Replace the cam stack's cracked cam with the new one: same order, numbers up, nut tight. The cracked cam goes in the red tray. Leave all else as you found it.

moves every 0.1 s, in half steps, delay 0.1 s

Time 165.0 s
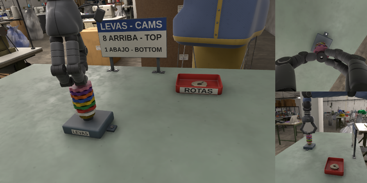C527 R461543356500600500495500400021t500477658i515519660m485521660e441446462

R507494498500594500500e503504493
R507494498500590500500e503504493
R507494498500560500500
R507494498499524502500
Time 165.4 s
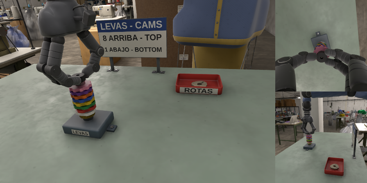C527 R462543356500600500433500426021t500477658i515519660m485521660e441446461

hold
hold
R504496501500500500500
hold
hold
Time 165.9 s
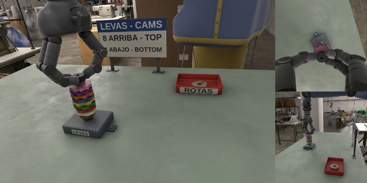C527 R462543356500600500425500434021t500477658i515519660m485522660e441446462

hold
R502496501
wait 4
R504496498500494500500t500504498i500496498m500497498e506498492
R505494497500490500500t500501500i500499500m500499500e511486493
R505494497500488500500t500499500i500502500m500502500
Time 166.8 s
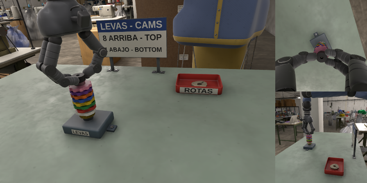C527 R462543356500600500426500432021t500477658i515519660m485521660e442446462

R504494498500480500500t500497500i500503500m500503500
R503496500500450500500t500496500i500504500m500504500
R502496501500420500500t500496500i500506500m500505500e506484502
R502498501500404500500t500496500m500503500
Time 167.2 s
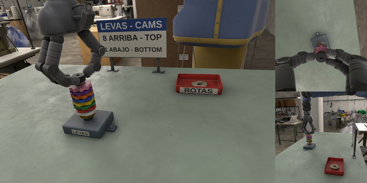C527 R462543355500600500441500419027t500474658i515522661m485524661e443443461

R502496501500402500500t500498500
R502498501500402500500t500500501e511478499
R502496501498400499500t500501500
R502496501500400500500t500501500
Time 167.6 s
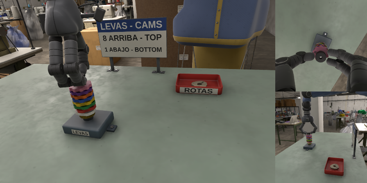C527 R461543356500600500509500400034t500470658i515527661m485527661e445438462

R502498501500402500500e516478493
R503496500499400502500m500500499
R503496500499398502500e519472495
R503496500500398500500
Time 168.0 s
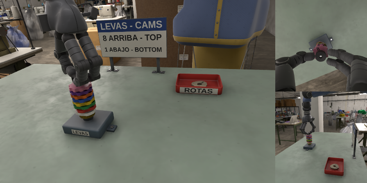C527 R461543356500600500574500433033t500471658i515527661m485527661e448431462

R503496500500398500500e522474492
R503498500500396500500
R503498500500396500500e526470490
R503498500500396500500
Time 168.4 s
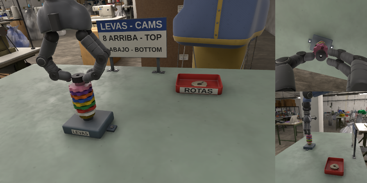C527 R461543355500600500600500503033t500471658i515527661m485527660e452424461

R503496500500394500500
R506498499498392499500e530470491
R503496500498390499500
R504496501499390502500
